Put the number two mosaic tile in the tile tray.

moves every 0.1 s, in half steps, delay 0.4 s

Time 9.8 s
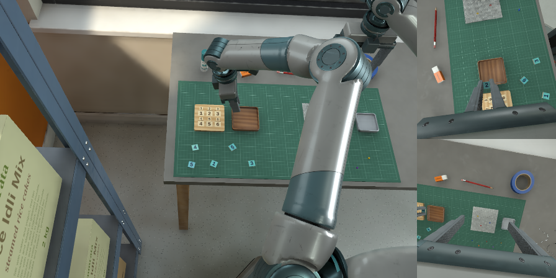C563 R613715420500600500600500499128e674681371 L539755407529596500498500400019e576643362

hold
hold
hold
L501498498500500500515
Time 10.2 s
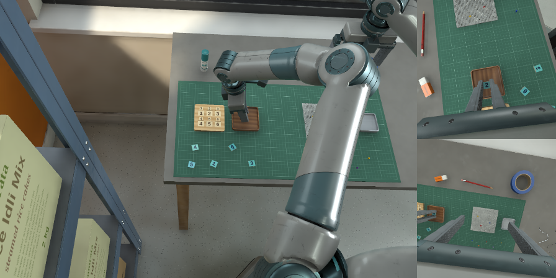C563 R613715420500600500600500499128e674681371 L543761404530595499495500400019e577646363

L501498498500500500514
hold
hold
L497490498
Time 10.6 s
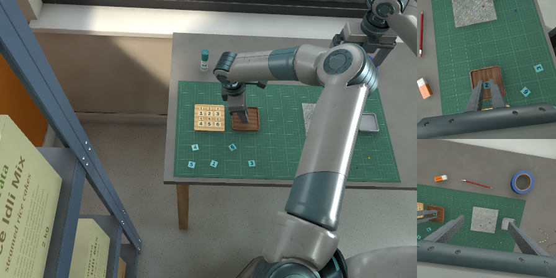C563 R613715420500600500600500499128e674681371 L543761404530595498495500400034e577646363

L494478498
L487458498
L481436499
L474418499
L471406499e485448487
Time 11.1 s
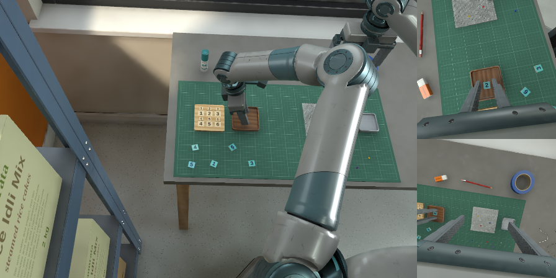C563 R613715420500600500600500499128e674681371 L543760404530595498495500400033e577645363

L470408498500500500540
L475420497500500500540
L482442497500500500540
L490466498500500500540
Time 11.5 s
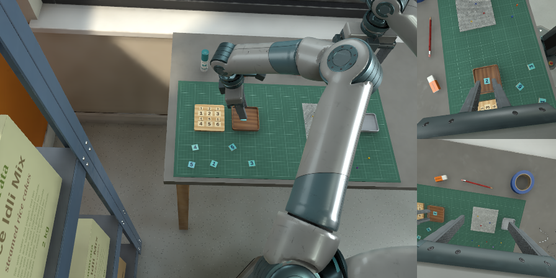C563 R613715420500600500600500499128e674681371 L540749405530595499495500400033e576638361

L497484498500500500540
L499494497500500500520
hold
hold
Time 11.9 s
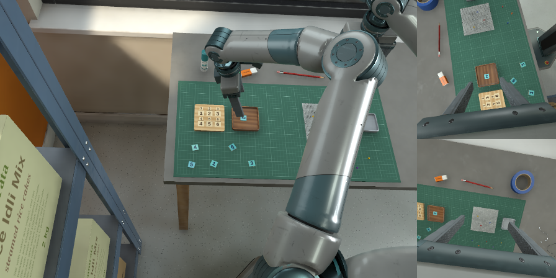C563 R613714420500600500600500499128e674681371 L536738405530595499495500400109e575632359

hold
hold
hold
hold
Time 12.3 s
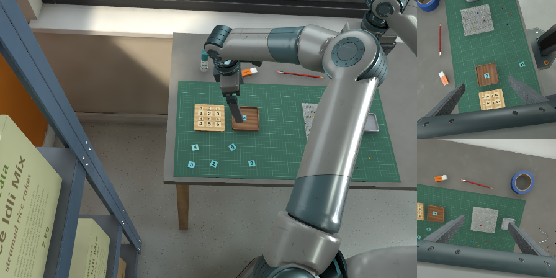C563 R613715420500600500600500499128e674681371 L536737404530595499495500400128e575632359

hold
hold
hold
hold
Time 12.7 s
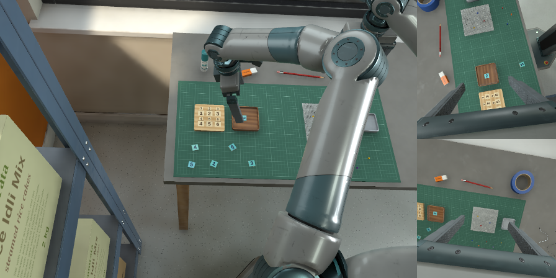C563 R613715420500600500600500499128e674681371 L536737404530595499495500400128e575632359

hold
hold
hold
hold
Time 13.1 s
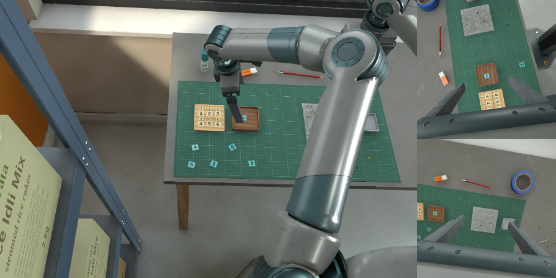C563 R613715420500600500600500499128e674681371 L536738404530595499495500400128e575632359

done
